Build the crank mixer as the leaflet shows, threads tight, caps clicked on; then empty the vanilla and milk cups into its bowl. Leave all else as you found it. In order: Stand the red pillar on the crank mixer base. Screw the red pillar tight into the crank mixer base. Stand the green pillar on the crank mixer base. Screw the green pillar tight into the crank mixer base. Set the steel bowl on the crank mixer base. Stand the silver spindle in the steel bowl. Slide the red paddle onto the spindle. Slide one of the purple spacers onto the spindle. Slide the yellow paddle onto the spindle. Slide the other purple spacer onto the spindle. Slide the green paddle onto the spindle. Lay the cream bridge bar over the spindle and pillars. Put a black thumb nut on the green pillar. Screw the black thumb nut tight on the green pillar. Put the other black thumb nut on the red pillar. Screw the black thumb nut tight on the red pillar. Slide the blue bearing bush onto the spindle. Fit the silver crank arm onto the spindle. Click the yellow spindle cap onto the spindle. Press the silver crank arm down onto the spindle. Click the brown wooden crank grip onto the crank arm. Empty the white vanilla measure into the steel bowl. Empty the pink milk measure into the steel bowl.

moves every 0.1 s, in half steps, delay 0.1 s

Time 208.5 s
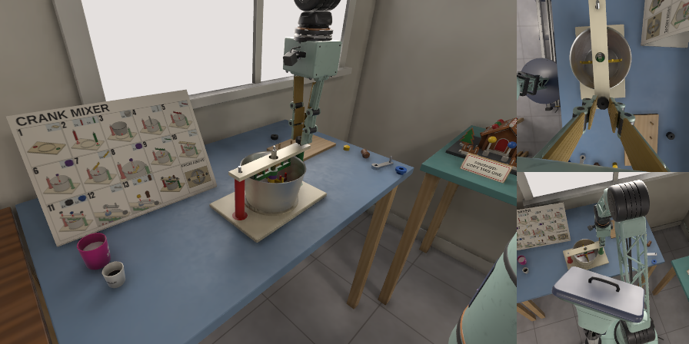C531 R536577438500600500459500591029e577392392

R498500501500580500500
R498500501500582500500
R498500501501582502500
R498500501501580502500
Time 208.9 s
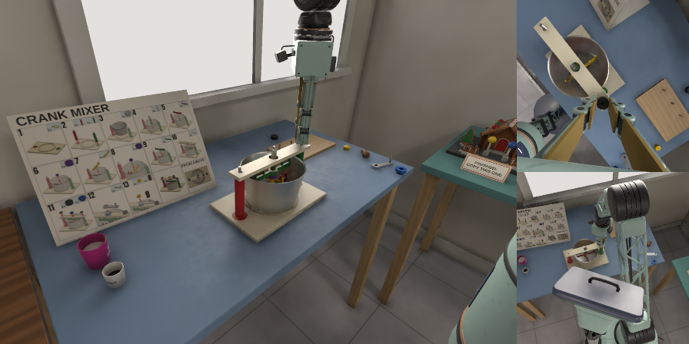C531 R536577438501600500518500598029e577392392

R498500501500580500500
R498500501500580500500
R498500501503582501500
R498500501503582501500
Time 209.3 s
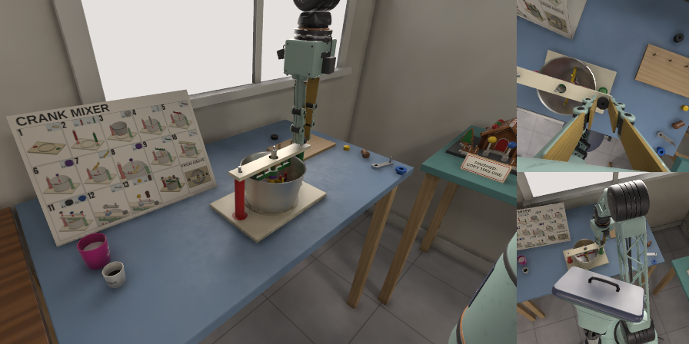C531 R536577438501600500571500571029e577392392

R499500503500582500500
R499500503500582500500
R498500501503580501500
R498500501503580501500
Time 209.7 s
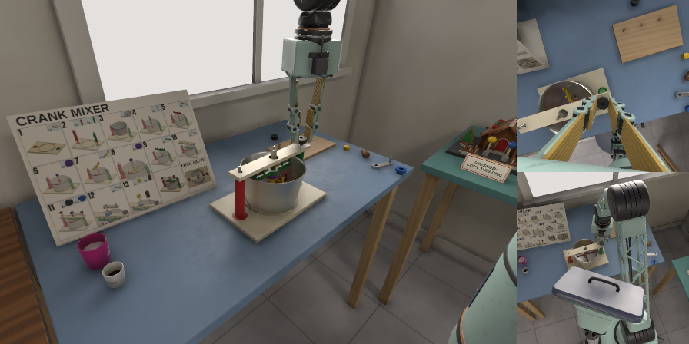C531 R536577438500600500599500517029e577392392

R499500503500582500500
R499500503500582500500
R500500500503580501500
R500500500503580501500
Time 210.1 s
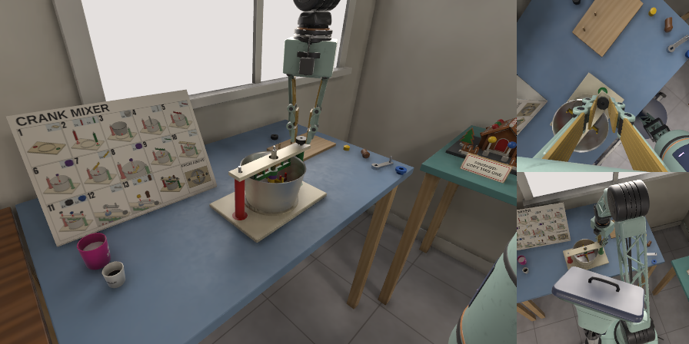C531 R536577438501600500591499458029e577392392

R499500503500580500500
R499500503500580500500
R501500502503582501500
R500500500503582501500
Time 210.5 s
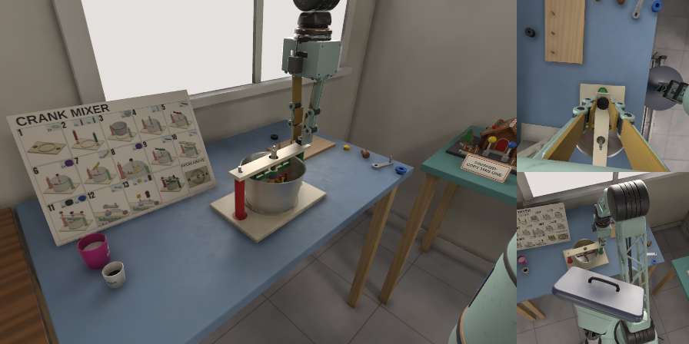C531 R536577438501600500551500414029e577392392

R499500503500580500500
R500500500502580499500
R500500500503580501500
R500500500503580501500
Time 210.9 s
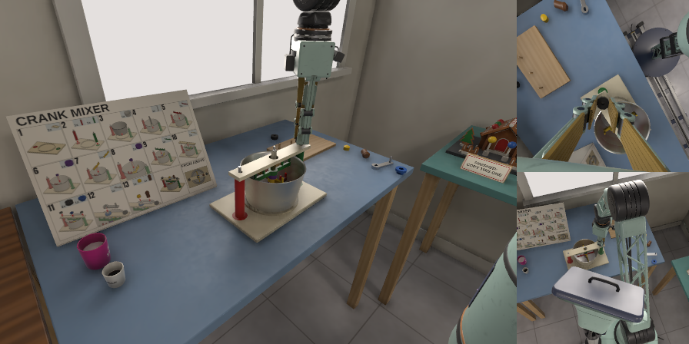C531 R536577438500600500492500400029e577392392

R501500502500582500500
R500500500502576499500
R500500500502548499500
hold
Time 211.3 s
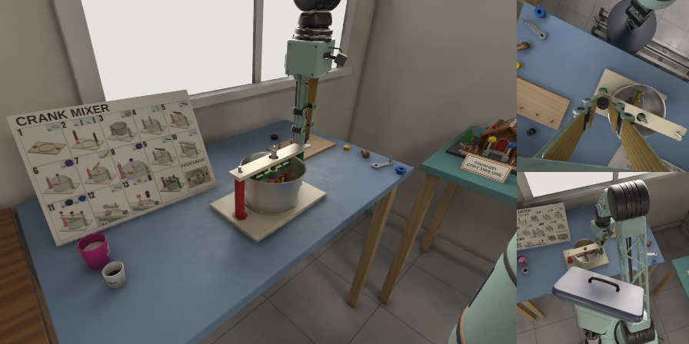C531 R536577438500600500440500420029e577392392

hold
hold
R501500502500500500512
hold
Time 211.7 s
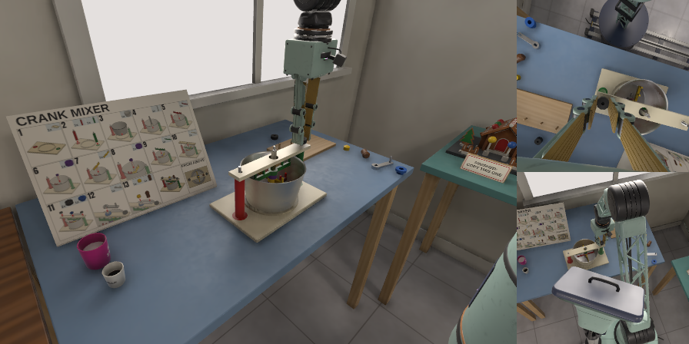C531 R536577438500600499438500422029e577392392

hold
hold
hold
hold
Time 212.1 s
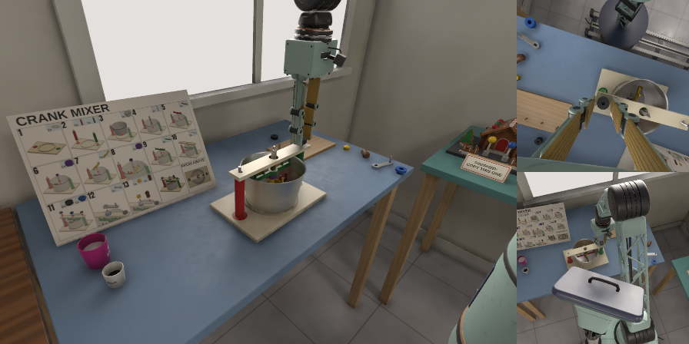C531 R536577438500600500438500422041e577392392

R499500498500482500500
R499500498500450500500
R500500500500428500500
R500500500500420500500
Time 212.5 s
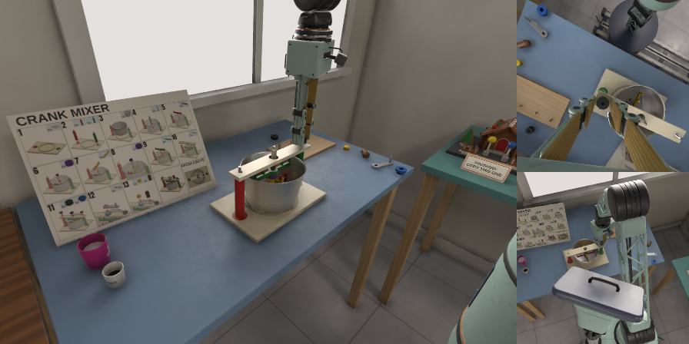C531 R536577438500600500465500406041e577392392

R500500500500418500500
R500500500500418500500
R500500500500418500500
R500500500500418500500
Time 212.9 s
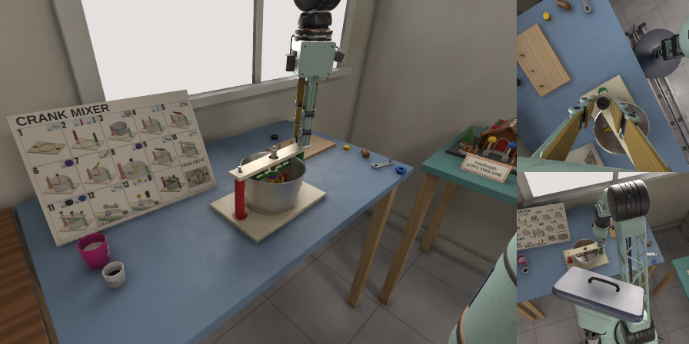C531 R536577438500600500518500402041e577392392

R500500500500420500500
R500500500500420500500
R500500500500420500500
R500500500500418500500
